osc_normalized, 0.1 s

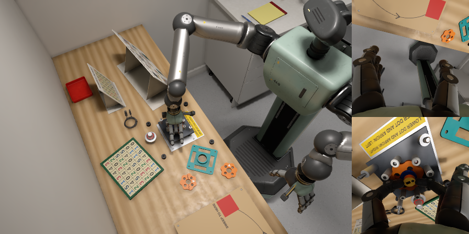R 538 -268 77, -1 0 -100, 53 84 0, 21, tips 0 -22 129, 23 97 134, 0 17 131, -23 103 128. L 440 282 276, 0 0 -100, 0 -100 0, 126, tips 0 76 145, 23 -74 147, 0 -74 147, -23 -74 147. Base. Camera 887 263 1222, -29 -43 -86, -80 60 -4

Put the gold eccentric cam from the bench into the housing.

[0.000, 0.000, -0.006, 0.000, 0.000, 0.000, 0.91, 0.000, 0.000, 0.000, 0.000, 0.000, 0.000, 0.000, 0.000, 0.000, 0.000, 0.000, 0.000, 0.000, 0.000, 0.000, 0.000, 0.000, 0.000, -1.00, 0.000, 0.000, 0.000, 0.000, 0.000, 0.000, 0.000, 0.000, 0.000, 0.000, 0.000, 0.000, 0.000, 0.000, 0.000]
